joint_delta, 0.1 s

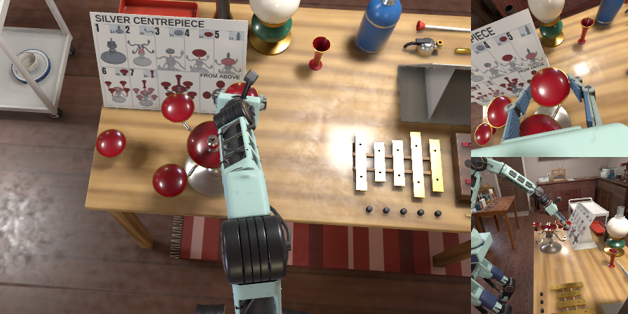R joints -13 23 -3 107 -25 15 36, 657 75 233, 60 -2 -80, -6 -100 -1, 83. Torso joints 341. Base. Camera 69 57 1381, 35 2 -94, 7 -100 1

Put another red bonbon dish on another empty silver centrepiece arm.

R592491561529524471418491 B500500500
